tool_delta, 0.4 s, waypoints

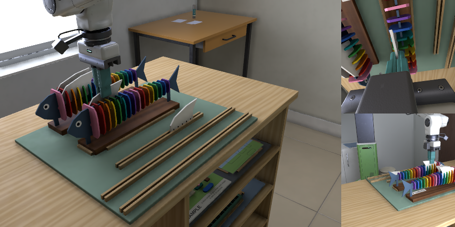R -171 322 721, 0 100 0, 76 0 -65, 4. Camera 1259, -1 48 88, 100 2 0

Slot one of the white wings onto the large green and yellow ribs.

R500500501500500500511
